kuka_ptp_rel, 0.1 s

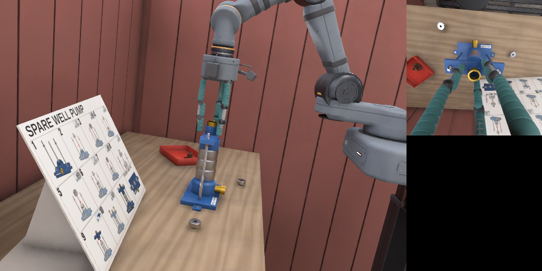R joints 4 -16 20 106 -17 63 -52, 551 54 211, 0 0 -100, -73 69 0, 50. Torso joints 801. Base. Camera 461 1018 410, 11 -97 -23, -98 -14 13

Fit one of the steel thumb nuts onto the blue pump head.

GRIP(50.3)
